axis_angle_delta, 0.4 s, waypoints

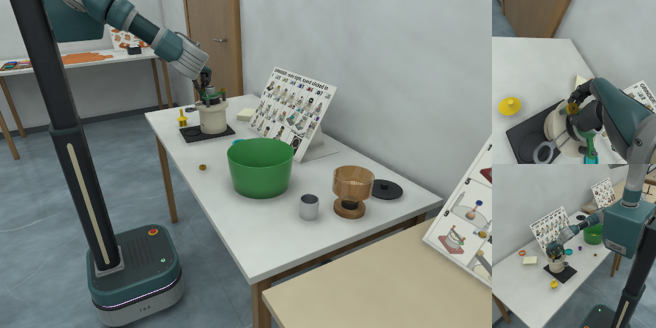R 457 110 934, -1 -2 -100, 87 48 -2, 16, tips 8 32 123, 24 63 125, 6 63 125, -10 41 58, -21 40 52. Base. Camera 29 -1288 1333, 36 80 -48, 90 -43 -4

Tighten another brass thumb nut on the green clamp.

position: 0.0 0.1 0.1; rotation: -0.02 -0.03 -1.00 13.1; gripper: 0.1; thumb: 1.0 2.3 -0.9; index: -0.2 -1.1 -0.4; middle: 0.0 -1.0 -0.5; ring: -0.1 0.1 -0.1; little: 0.0 0.0 -0.1
